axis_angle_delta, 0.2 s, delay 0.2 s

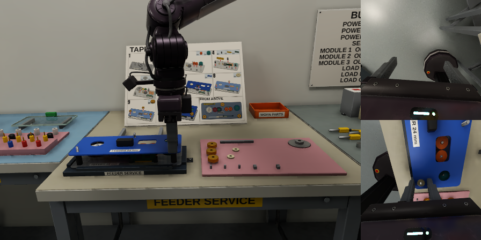R 379 -136 62, 0 0 -100, 64 -77 0, 28. L 486 356 158, 0 0 -100, 0 -100 0, 110. Base. Camera -14 278 307, 63 -71 -31, -76 -65 -4

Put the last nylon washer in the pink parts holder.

right position: 0.0 0.0 0.0; rotation: 0.95 -0.30 -0.10 0.1; gripper: 0.0
left position: 0.0 0.0 0.0; rotation: 0.63 -0.77 0.03 0.1
base: 0.0 0.0 0.0
